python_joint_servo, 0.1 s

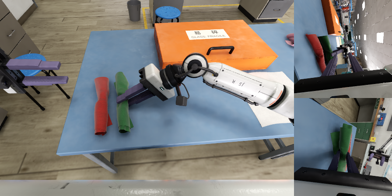R joints 57 32 -71 103 -84 51 -130, 408 81 52, -7 81 -58, -5 58 81, 26. L joints 87 78 -110 88 1 74 -22, 431 255 168, 9 -99 -9, 1 -9 100, 46. Torso joints 295. Base. Head 0 55. Camera 142 0 453, 57 0 -82, 0 -100 0
right.servo_j([1.001, 0.565, -1.232, 1.803, -1.470, 0.885, -2.278])
right.gripper.move(0.026)
left.servo_j([1.523, 1.364, -1.923, 1.543, 0.025, 1.286, -0.392])
left.gripper.move(0.046)
torso.move(0.295)
base.move(0.000, 0.000, 0.000)
head.move(-0.001, 0.959)

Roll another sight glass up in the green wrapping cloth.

right.servo_j([0.884, 0.607, -1.141, 1.789, -1.320, 0.831, -2.485])
right.gripper.move(0.018)
